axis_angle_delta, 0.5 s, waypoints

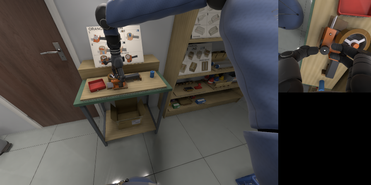R 698 162 87, 0 0 -100, 85 53 0, 33, tips 0 -28 158, 15 27 160, -15 27 160. Base. Camera 140 2 451, 75 3 -66, 4 -100 0

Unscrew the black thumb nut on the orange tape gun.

position: 0.0 0.0 0.0; rotation: 0.27 -0.26 0.93 0.2; gripper: 2.2; thumb: 0.0 0.2 0.0; index: 0.0 -0.8 0.0; middle: 0.0 -0.8 0.0
base: 0.0 0.0 0.0
